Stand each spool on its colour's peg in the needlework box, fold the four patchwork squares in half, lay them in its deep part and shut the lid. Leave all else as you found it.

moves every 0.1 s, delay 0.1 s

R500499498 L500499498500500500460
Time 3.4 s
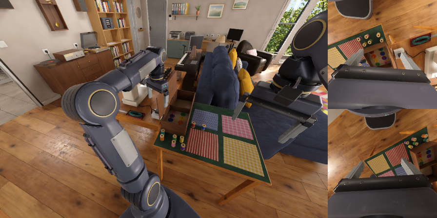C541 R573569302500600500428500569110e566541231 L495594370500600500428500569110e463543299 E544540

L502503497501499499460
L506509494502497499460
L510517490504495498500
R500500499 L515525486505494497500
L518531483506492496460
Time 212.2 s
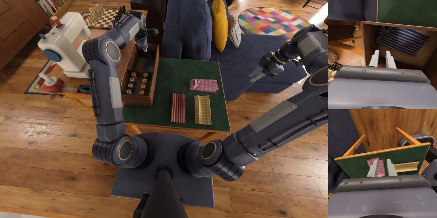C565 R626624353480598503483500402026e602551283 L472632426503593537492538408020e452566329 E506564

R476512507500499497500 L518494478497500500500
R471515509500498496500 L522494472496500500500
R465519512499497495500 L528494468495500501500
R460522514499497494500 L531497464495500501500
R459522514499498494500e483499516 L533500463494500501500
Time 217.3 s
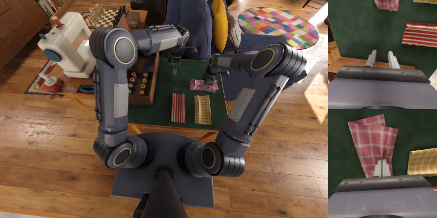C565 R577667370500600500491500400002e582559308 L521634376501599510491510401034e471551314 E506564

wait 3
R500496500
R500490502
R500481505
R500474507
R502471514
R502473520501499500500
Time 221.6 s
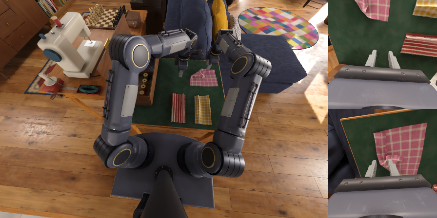C565 R585651403501599514492514401034e580574319 L532640377500600507493507401034e481558317 E506564

R524497465495498500500 L532517502498498500500
R524498465495498500500 L530519501498498499500
R521503467495498500500 L526521501498499499500
R516511471496498500500 L522523501498499500500
R511518477496498500500 L517523501498499500500
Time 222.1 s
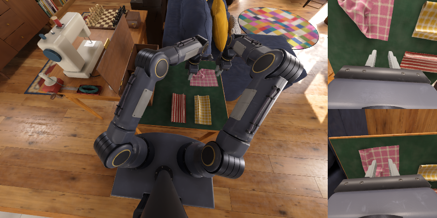C565 R598651385500600505496505400034e590565308 L550651378500600503496503400034e497576322 E506564

R506521484 L513522500
R502518491498499500500 L508517500499499500500
R500514493 L505513500
R500509496499500500500 L503507500
R500504497
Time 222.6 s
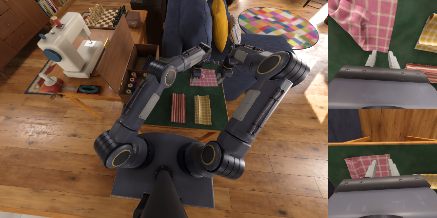C565 R601660379500600501498501400034e592566308 L555660379499600500498500400034e502585324 E506564

hold
hold
hold
R499504499 L499505499
R498509498500501500500 L499510498500501499500
R499511497 L499512498
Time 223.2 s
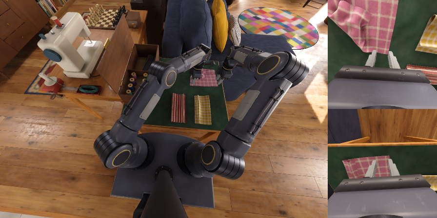C565 R601662378500600500498500400034e592567309 L556662379500600500498500400034e502586324 E506564

R499508497500501500500 L499509499
R499504498 L499505499
hold
hold
L499499499500501500500
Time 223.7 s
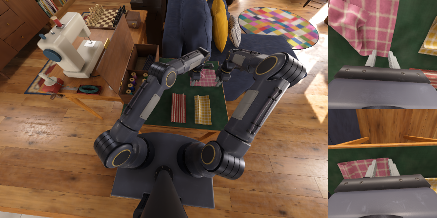C565 R601666377500600500497500400034e592568310 L556666379500600500497500400034e502588324 E506564

L499499499
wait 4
R499501499 L499501499
R499502499 L499502499
R499502499 L498502499
R499501499 L498502499
